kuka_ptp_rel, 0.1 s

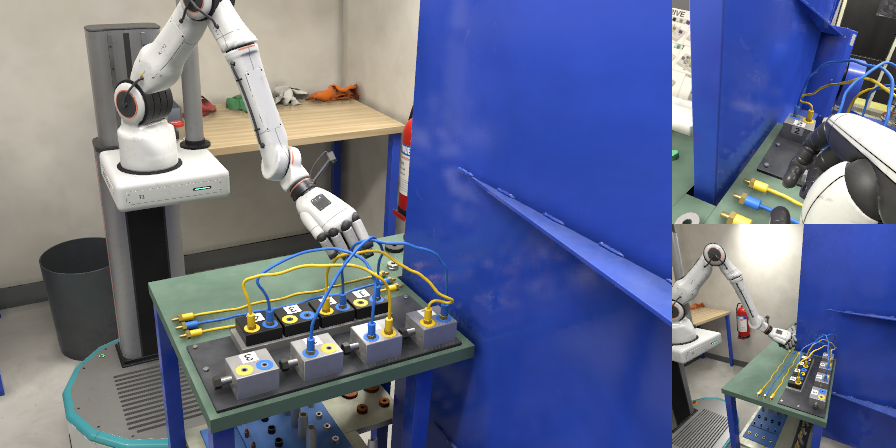R joints -34 34 123 23 -37 34, 589 374 71, 18 43 -88, 98 1 20, 12, tips 24 42 155, 25 90 157, 9 61 105, -14 57 94, -30 56 85. Torso joints 590. Base. Camera 1834 -302 787, -82 40 -41, 43 90 2

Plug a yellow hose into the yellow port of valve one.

PTP_REL {A1 -0.39, A2 1.20, A3 -0.57, A4 0.66, A5 -0.59, A6 -0.01}
GRIP(11.9)
